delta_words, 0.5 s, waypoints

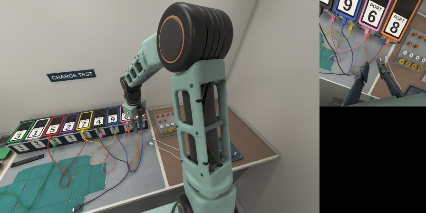R -118 543 454, -1 100 0, 60 0 80, 28. Base. Camera 698, 0 65 76, 100 0 0

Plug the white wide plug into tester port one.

R right 61 down 66 near 7 ccw 10 B500500500
